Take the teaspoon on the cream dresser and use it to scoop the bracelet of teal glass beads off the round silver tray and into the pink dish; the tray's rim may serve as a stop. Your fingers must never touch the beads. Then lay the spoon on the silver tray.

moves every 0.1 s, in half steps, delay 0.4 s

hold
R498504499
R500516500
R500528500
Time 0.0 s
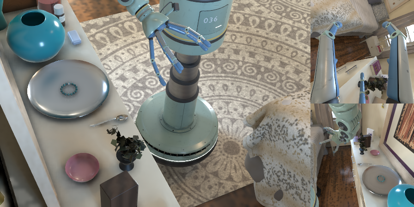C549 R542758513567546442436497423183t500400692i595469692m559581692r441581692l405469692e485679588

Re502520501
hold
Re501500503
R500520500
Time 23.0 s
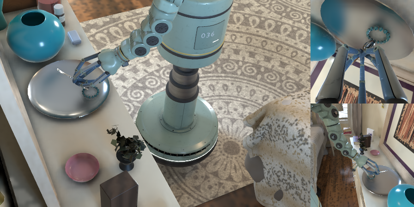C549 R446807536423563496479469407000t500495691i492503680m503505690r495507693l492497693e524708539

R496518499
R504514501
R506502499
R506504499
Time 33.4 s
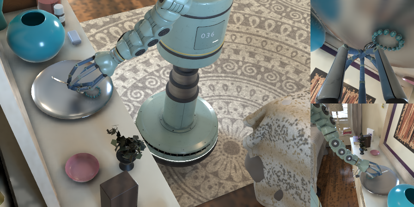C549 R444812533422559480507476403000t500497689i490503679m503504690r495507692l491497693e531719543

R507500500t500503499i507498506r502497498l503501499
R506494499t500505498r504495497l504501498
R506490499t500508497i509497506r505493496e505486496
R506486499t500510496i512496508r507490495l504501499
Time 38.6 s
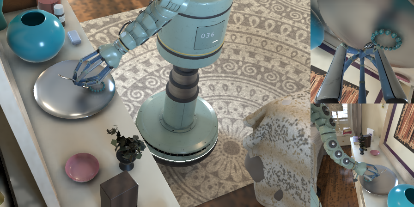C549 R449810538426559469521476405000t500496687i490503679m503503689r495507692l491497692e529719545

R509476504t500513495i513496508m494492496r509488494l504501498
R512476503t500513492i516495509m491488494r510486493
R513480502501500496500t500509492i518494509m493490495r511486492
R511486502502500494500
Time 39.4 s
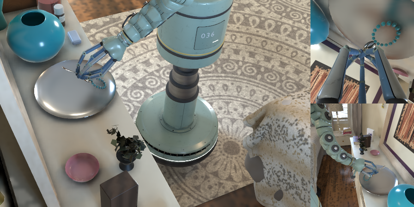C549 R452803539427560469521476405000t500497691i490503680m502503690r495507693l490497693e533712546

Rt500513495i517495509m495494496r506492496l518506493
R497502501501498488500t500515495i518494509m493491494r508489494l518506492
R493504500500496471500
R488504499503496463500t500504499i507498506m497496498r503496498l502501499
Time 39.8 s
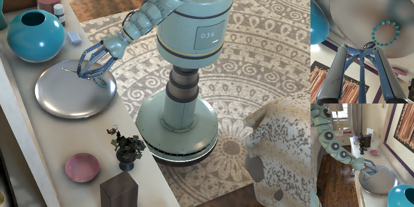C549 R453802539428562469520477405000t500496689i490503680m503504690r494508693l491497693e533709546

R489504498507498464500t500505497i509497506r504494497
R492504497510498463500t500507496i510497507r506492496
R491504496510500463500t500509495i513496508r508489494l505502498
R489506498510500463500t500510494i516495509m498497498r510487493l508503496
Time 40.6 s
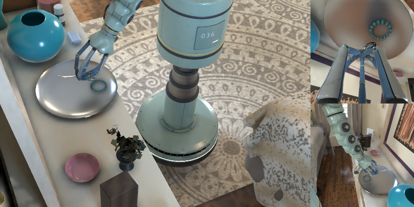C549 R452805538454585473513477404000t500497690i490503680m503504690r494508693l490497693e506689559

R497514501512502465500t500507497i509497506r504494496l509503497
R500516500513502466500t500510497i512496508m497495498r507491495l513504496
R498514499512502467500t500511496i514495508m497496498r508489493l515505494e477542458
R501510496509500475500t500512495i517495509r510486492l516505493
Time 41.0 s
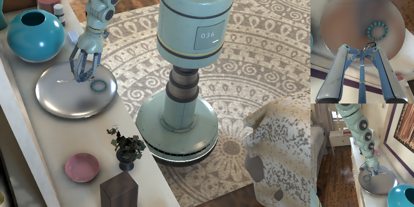C549 R451808539480596481507482402000t500496690i490503680m503504690r494508693l490497693e485688574

R502504489t500513494i518494509r511485492l507502496
hold
R501498496
hold
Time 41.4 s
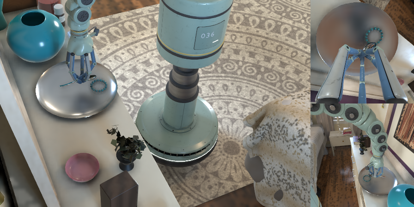C549 R452811541505599489502489401000t500497691i490503680m503504690r494508692l491497693e479697569

Rt500503497i507498506m498497498r502497499l505502498
Rt500505496i509497507r504495498l508503497
R498498499t500507494i511496507r505493497l511504495
Rt500509494i515495508m496495498r508490495l514505494
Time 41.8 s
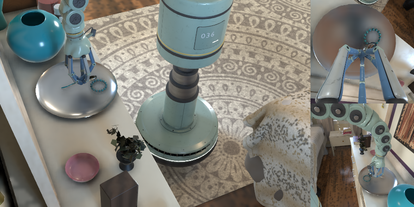C549 R453811540508599491502490400000t500497691i491503680m503504690r495507692l491497693e479697568

Rt500511494i518494509m494492496r509487493l517505492
Rt500513495m492488494r511485492l518506492
Rt500503500i505498504m498497498r502497499l503501499
R502500501501502503500t500505500i508497506m498497498r503496498l505502498
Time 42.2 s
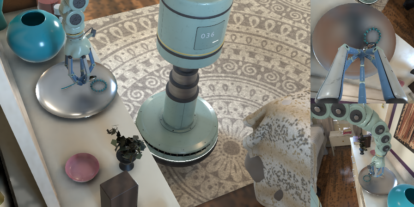C549 R453811539508599490502490400000t500496689i490503680m503504690r494508693l491497693e479697568

R503498502502512511500t500508499i509497507r505494497
R508494503504520519500t500511496i512496507m496495497r507491494l504501498
R514492504503524524500i515495508m497496497r508489493
R515492503505526525500t500512493i512496507m497496498r509488493
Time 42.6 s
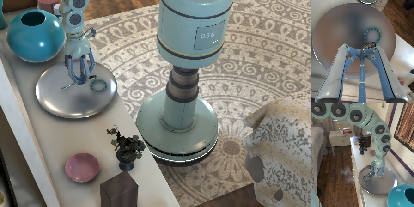C549 R453811539507599491502490400000t500496690i490503680m503504690r494508693l491497693e479697568

R516492506505526525500t500512491i507498505r510486492l507502497
R516494508504526522500t500503497r503496499l506502498
R515492510504526522500t500505496i506498504r504494498l509503496
R513492509503526524500t500507496i510497507m495493496r506492497l512504495
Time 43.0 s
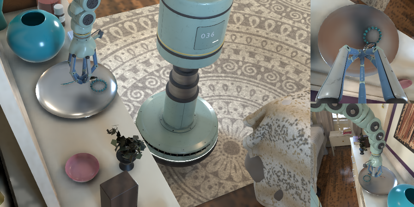C549 R453810540491599493489492401000t500497691i490503680m503504689r494508692l490497693e486689567

R516496508503526524500t500509496i514496508m493490494r508489495l515505493
R513496509506526523500t500511496i517495509m491487492r510487493l517506492
R513496509506526523500t500512496i518494509m489485491r511485492l518506492
R514496507505526525500t500503499i505498504m498497498r502498498l503501499
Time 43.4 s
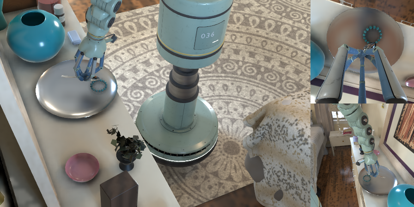C549 R455808542472596500472492404000t500497689i490503680m503504690r494508693l491497693e500686556

R513496509505526525500t500505498i509497507m496494497r503496497
R513498506507526526500t500507496i511496507m497496498r504494496
R511502505507526526500t500509495i515495508m497496498r507491494
R512504503505524525500t500510494i518494509m498497498r509488493
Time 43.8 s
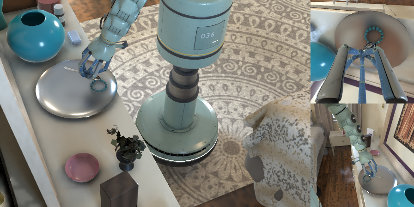C549 R457806545457589510456489411000t500497690i490503680m502503689r495507693l492497692e518691545

R511506502505524525500t500511494r510486493l507502497e534548489
R509506504505526525500t500513493r511485492l510503495e513544487
R506508499505526525500e493546488
R504510498506524523500e479548488
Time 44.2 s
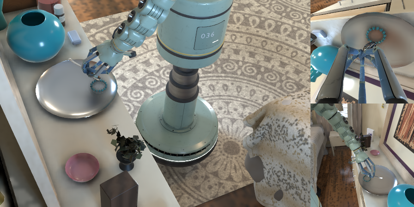C549 R459805547444579523442482420000t500497690i490503680m502503690r494508692l490497693e532702540

R502518497503518517500t500504499i507498506r502497499l505502498e474542485
R501524496502512508500t500506498i509497506r504495498l507502497e472532481
R497522493502508501500t500508497i511496507r505493497l510503496e471522486
R496520492503506499500t500510496i515495508r507490496l513504495e474520485
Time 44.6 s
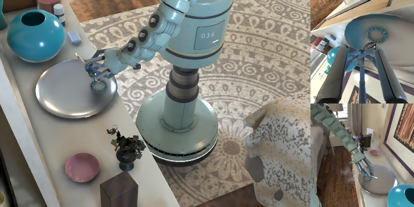C549 R460806548436567537432474431000t500497689i490503680m503504690r495507692l491497692e533711538

R491512484501506498500t500511496i517494509r509488495l516505494e471516490
R490506476501506498500t500512495i518494509r510486493l517505493
R482500469501506498500t500503498i505498503r502497498l503501498
R483500464501504498500t500505496i509497506r503496496
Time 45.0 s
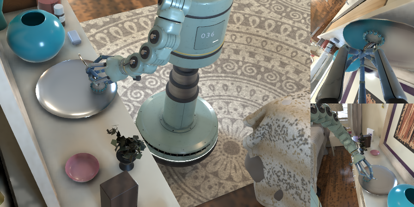C549 R460810548436563544429471436000t500497690i490503680m503504690r494508693l491497693e528716535

R485502458500504500500t500507494i511496507r504494495
R485500458500504500500t500509494i513496508r506492495l504501499
R489502459501506498500t500511494i516495509m497496498r508489494l507502498
R492500458500506500500t500513495i518494509m495493497r510486494l510503497
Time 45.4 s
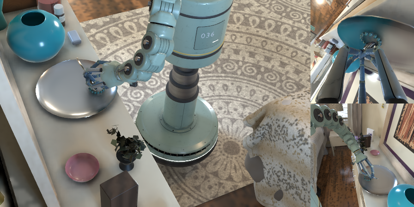C549 R458811542439563548425473440000t500497690i490503680m503504690r494508693l491497693e519721532

R498502463500506500500t500514495m494491496l513504495
R503500466500504500500
R508500474t500503499i505498504m498497498r502498499l503501498e516512472
R508498477t500505498i508498506r503496498e519500475
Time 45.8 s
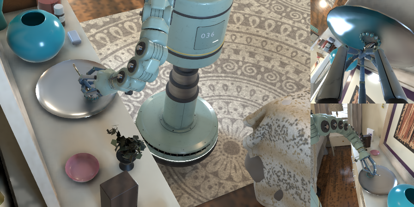C549 R455811534441563551422474443000t500497689i490503680m503504690r494508692l491497693e516726530

R511498483t500507496i509497507r504494497e516496484
R507500490t500509495i512496508m497496498r507491495e512498489
R507502493t500510494i515495508m495493496r508489493l506502498e509498489
Rt500512494i518494509m492489494r509487493l509503496e508492491
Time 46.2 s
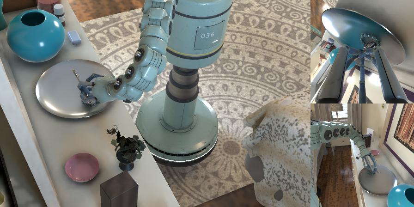C549 R456811528444563553420475446000t500497690i491503680m503503690r495507693l491497693e516733525

R501500503t500513494m490487492r510486492l513504495
R494490506t500504499i507498506m498497499r503496499l505502498
R493488510t500506498i510497507m498497498r504495498l508503497e497478498
R491482511t500508496i512496507r506492497l511503495
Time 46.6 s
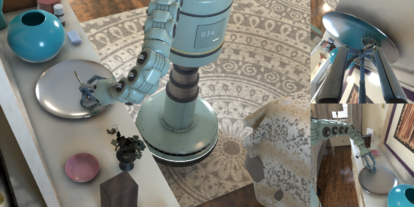C549 R457811525443563553420474445000t500497690i490503680m503504690r495508692l490497693e519732522

R489482517502500501500t500510496i515495509m496495497r508489495l514504494
R482484519503500502500t500512495i518494509m494491494r509487493l516505492
R479494527505502503500t500513494m496494497r510486492l518506492
R476500532505502503500
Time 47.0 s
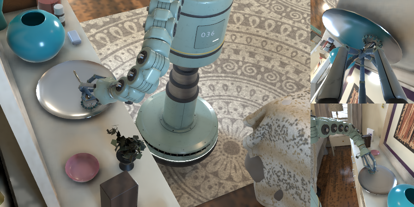C549 R456810526443563553420474445000t500496690i490503680m503504690r494508693l491497693e519729521

R475502534503500502500
R478506529503500502500t500503498i505498504m498497498r502498499l502501499
R484512520t500505497i509497506r503496497
R489516512t500507495i511497507r504494496
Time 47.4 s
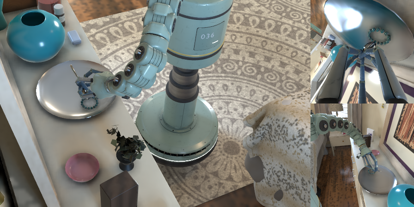C549 R452807531442561555421474445000t500497690i491503680m503504690r495507693l492497693e517725523

Rt500509494i513496508r507491494l505502498
R499502502t500511494i516495508r508489493l508503496
Rt500512494i518494509r510486493l511504495
Rt500514495r511485493l514505494
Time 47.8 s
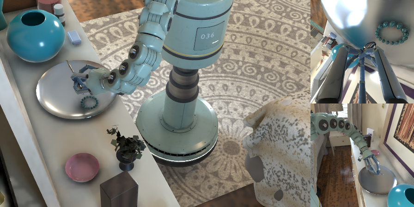C549 R448809537442559556421474445000t500496690i490503680m503504690r494508693l490497693e514727524

hold
Rt500503499i505498504r502498499l503501499
R501502503t500505497i507498506r503496498l505502498
Rt500507496i508497506r504494497l504501498
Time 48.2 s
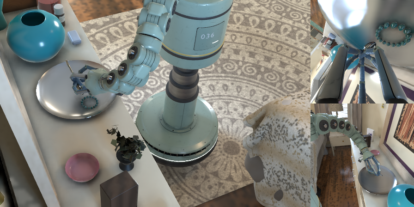C549 R448809537442559556421474445000t500497689i491503680m503504690r495507692l491497692e514727525

Rt500509495i511496507m497496498r506491495l504501498
Rt500511495i514495508m494492496r508489494l506502497
Rt500512495i516495509m492489495r510487493l510503496
Rt500513495i518494509m490486493r511485492l513504495
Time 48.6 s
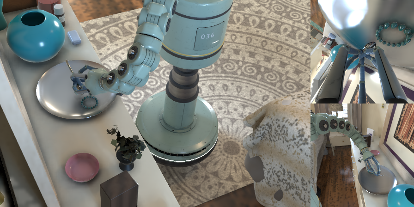C549 R448810537442559556421474445000t500497690i490503680m503504690r494508693l491497693e514727525

R501502498
R502508497500498500500t500503499i505498504m498497498r502498499l503501499
R503510495t500505497i508497506r503496498l505501498
R506508494t500507495i510497507r504494497l504501498
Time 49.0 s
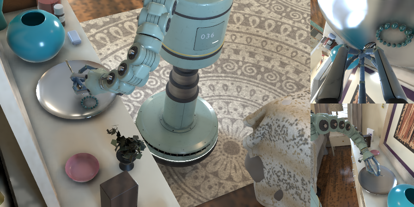C549 R448810538442559556421474445000t500497690i490503680m502503690r495507692l491497693e514727525

R507504493t500509494i513496508r507491496
R506502492t500511493i516495508r508488494l508503496
R506500492t500512493i518494509r510486492l511504495
R504500493t500514494r511485492l514505494
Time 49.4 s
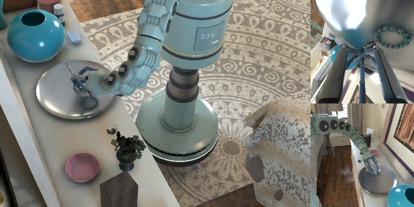C549 R448811537441559555421474444000t500496690i490503680m502503690r494508693l490497693e515728524

R504498493
R503500492
R503500492t500504499i507498506r502497499l504501499
R504500493t500506498i509497507r503495498l505502498
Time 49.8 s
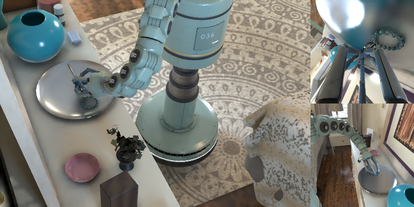C549 R450812536441559555421474444000t500497689i490503680m503504690r495507692l491497692e515729524

R504500493t500508497i510497507r505493496l504501498
R503498495t500510496i513496508m495494496r507490494l504501498
R502496497t500511495i516495509m493491494r508489494l507502497
R504492498t500512494i518494509m491488492r509488493l511503495
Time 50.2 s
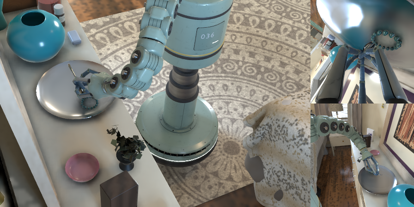C549 R450811534441559555421474444000t500497690i490503680m503504690r494508693l491497693e516730523

R505488496
R503484495
R503480495t500503498i507498506m497496498r503497499l503501499
R504478493t500505496i509497507m495493496r504495498
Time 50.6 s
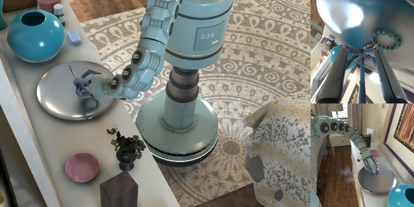C549 R451811533441559555421474444000t500497690i490503680m503504690r495508693l490497693e517729523

R507478493t500507495i511496507m493491495r505492497
R508480491t500510494i514495508m491488492r508490494l506502497
R511478488t500512494i517494509m490486491r509487493l510503496
R510480485t500514494i518494509m489485490r510486492l513504495
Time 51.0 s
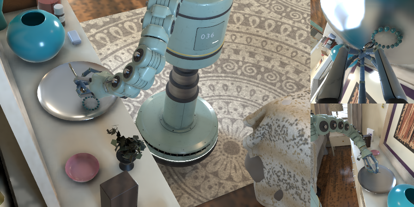C549 R452808533441559555421474444000t500497690i490503680m502503689r495507692l491497692e517727523

R511482483
R513486485
R513488485t500504499i507498506m498498499r502497499l503501499
R512490486t500506498i508497507r504495498
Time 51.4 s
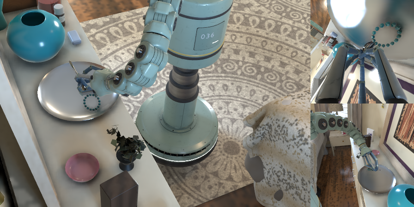C549 R454803530441559555421474444000t500497689i490503680m502503689r495507693l491497692e519723521

R509494489t500508497i510497507r505493497
Rt500510495i514495508r507490494
Rt500511495i518494509r509488493l508503496
Rt500512494r509487493l511504495
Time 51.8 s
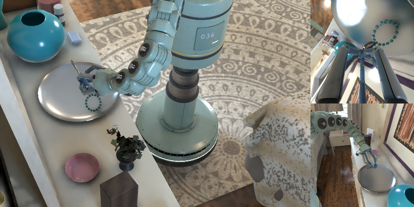C549 R456799527441559555421474444000t500497690i490503680m502503690r494508693l491497693e522722520

hold
hold
Rt500504498i507498505r503496498l505502498
Rt500506496i511497507r504494497l508503496
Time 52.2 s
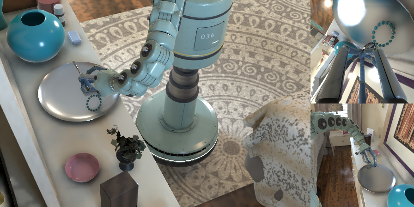C549 R457799526441559555421474444000t500497690i490503680m503504690r495507693l491497693e522722520

Rt500508495i513496508r506492496l511504495
Rt500510494i515495508r508490494l514505493
Rt500512494i518494509r509487493l517505492
Rt500513494r510486492l518506491
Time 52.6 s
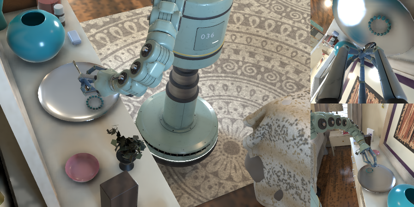C549 R457799526441559555421474444000t500497690i490503680m503504690r494508693l491497693e522722520

R506510499500490500500
R513524502500480500500
R518530505500474500500
R517530504500476500500
